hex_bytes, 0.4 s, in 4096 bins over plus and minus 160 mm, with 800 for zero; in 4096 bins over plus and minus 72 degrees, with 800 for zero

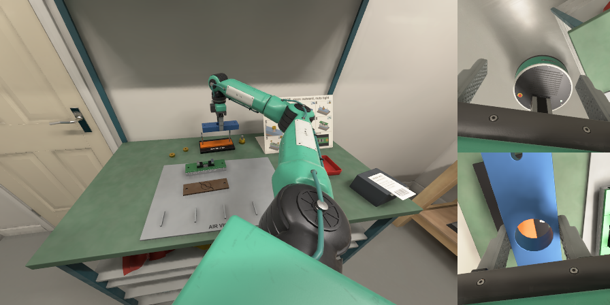R -43 355 731, 1 100 -2, 21 -2 -98, 56. L -634 183 59, 0 100 0, 53 0 85, 110. Base. Head -58 36. Camera 509, 0 59 81, 100 0 0

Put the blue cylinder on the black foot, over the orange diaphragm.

71B6728D680080080095A801801800800800800000800800800800800
